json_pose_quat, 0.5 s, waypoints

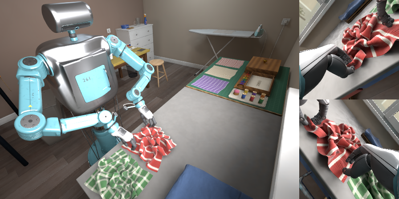R 479 -89 794, 2 0 -100, 97 25 2, 24, tips 16 31 123, 21 68 125, 4 73 124. L 463 98 793, 2 0 -100, -100 -4 -2, 12, tips 16 -37 121, 21 -62 123, 4 -68 123. Base. Camera 922 -370 1461, -55 60 -58, 77 63 -7
{"right": {"position": [0.479, -0.089, 0.794], "rotation": [0.006, 0.611, 0.792, 0.006], "gripper": 0.024, "thumb": [0.016, 0.031, 0.123], "index": [0.021, 0.068, 0.125], "middle": [0.004, 0.073, 0.124]}, "left": {"position": [0.463, 0.098, 0.793], "rotation": [0.006, -0.723, 0.691, -0.006], "gripper": 0.012, "thumb": [0.016, -0.037, 0.121], "index": [0.021, -0.062, 0.123], "middle": [0.004, -0.068, 0.123]}, "base": [0.000, 0.000, 0.000]}

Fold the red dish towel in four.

{"right": {"position": [0.478, -0.090, 0.793], "rotation": [0.005, 0.611, 0.791, 0.007], "gripper": 0.055, "thumb": [0.015, 0.009, 0.124], "index": [0.021, 0.079, 0.125], "middle": [0.004, 0.079, 0.126]}, "left": {"rotation": [0.008, -0.723, 0.691, -0.006], "gripper": 0.011, "thumb": [0.016, -0.036, 0.122], "index": [0.021, -0.061, 0.124], "middle": [0.004, -0.064, 0.124]}}
